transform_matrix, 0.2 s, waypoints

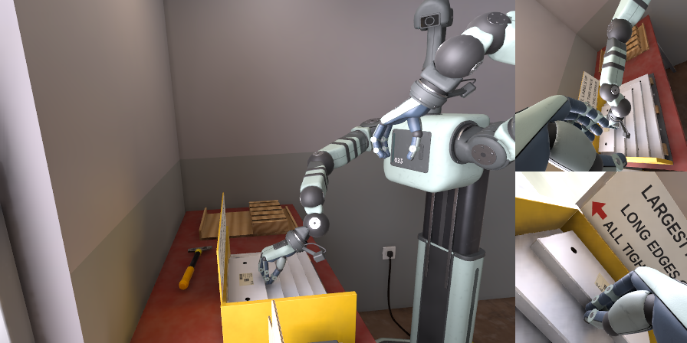R 636 21 104, 25 -6 -97, 93 -28 26, 0, tips 13 33 105, 17 42 105, 4 37 103, -11 41 101. L 417 228 460, 1 2 -100, -35 94 1, 36, tips 12 -15 104, 18 -64 105, 3 -64 105, -10 -64 102. Base. Camera 915 690 576, -35 -91 -22, -93 37 -4
right matrix: 0.282 0.926 0.249 0.636 0.959 -0.277 -0.058 0.021 0.015 0.256 -0.967 0.104; gripper: 0.000; thumb: 0.013 0.033 0.105; index: 0.017 0.042 0.105; middle: 0.004 0.037 0.103; ring: -0.011 0.041 0.101
left matrix: -0.937 -0.350 0.008 0.417 -0.350 0.937 0.017 0.228 -0.014 0.013 -1.000 0.460; gripper: 0.036; thumb: 0.012 -0.015 0.104; index: 0.018 -0.064 0.105; middle: 0.003 -0.064 0.105; ring: -0.010 -0.064 0.102
base: 0.000 0.000 0.000

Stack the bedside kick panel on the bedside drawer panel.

right matrix: 0.284 0.926 0.249 0.620 0.959 -0.278 -0.058 0.017 0.016 0.255 -0.967 0.105; thumb: 0.013 0.038 0.103; index: 0.017 0.038 0.104; middle: 0.004 0.040 0.104; ring: -0.011 0.043 0.102
left matrix: -0.936 -0.351 0.002 0.419 -0.351 0.936 0.023 0.227 -0.010 0.021 -1.000 0.460; middle: 0.004 -0.064 0.105
base: 0.000 0.001 0.000
